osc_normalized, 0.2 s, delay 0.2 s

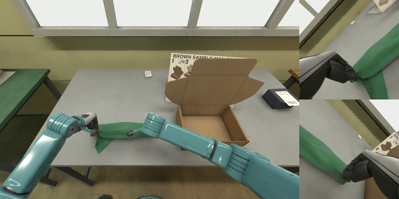R 434 0 891, -4 -1 -100, 100 -1 -4, 0, tips 15 40 125, 22 51 126, 8 50 125. L 435 270 891, -4 0 -100, -100 0 4, 0, tips 16 -39 125, 22 -51 126, 6 -51 125. Base. Head 0 48. Camera 116 0 1466, 67 0 -74, 0 -100 0

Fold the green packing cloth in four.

[-0.083, 0.000, -0.095, 0.000, 0.009, 0.000, 1.00, 0.000, 0.000, 0.000, 0.000, 0.000, 0.000, 0.000, 0.000, 0.000, -0.082, 0.001, -0.094, 0.001, 0.015, 0.000, 1.00, 0.000, 0.000, 0.000, 0.000, 0.000, 0.000, 0.000, 0.000, 0.000, 0.000, 0.000, 0.000, 0.000, 0.000]
